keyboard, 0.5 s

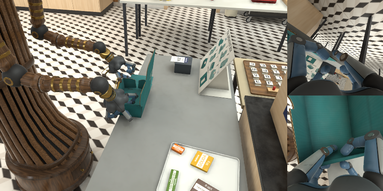R -94 820 948, 35 85 39, 50 18 -85, 17, tips 0 -2 179, 34 0 132, 0 34 132, -34 0 132. L -91 852 1325, 66 74 -8, -72 66 21, 15, tips 0 0 179, 34 0 132, 0 -35 132, -35 0 132. Base. Camera 841, 0 60 80, 100 0 0

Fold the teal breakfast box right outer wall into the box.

R> z12 thumb 0 2 -1 L> d32 r87 s20 k3 j1 x1
